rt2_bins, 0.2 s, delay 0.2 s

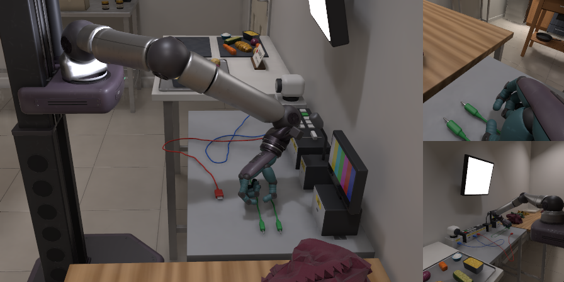R 543 -357 836, 14 -46 -88, -96 -28 0, 7, tips 18 31 107, 18 63 108, 7 44 74, -10 40 66, -21 39 60. Base. Camera 371 -1280 1518, 4 88 -47, 100 -4 1

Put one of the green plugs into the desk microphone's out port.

0 128 128 128 128 128 128 236 128 128 128 128 128 128 128 128 128 128 128 128 128 128 128 128 128 128
